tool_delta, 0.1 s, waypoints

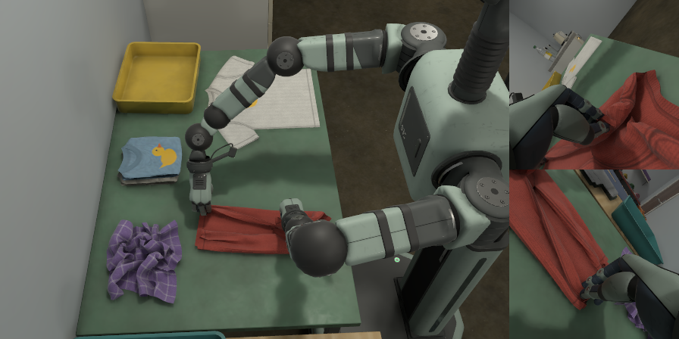R -134 1116 748, -1 100 0, -1 0 -100, 0, tips 13 34 106, 19 43 106, 6 44 106, -11 38 102. L 92 1105 702, -2 98 17, 11 17 -98, 0, tips 13 -28 104, 18 -40 105, 3 -38 105, -11 -38 102. Base. Camera 1920, -1 79 62, 100 1 0

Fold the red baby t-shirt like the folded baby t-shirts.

R500500502500500500501t504538480i496477489m498489494r500501500 L502498500500500500500t503470485i497518490m502509494r500499500 B499500500
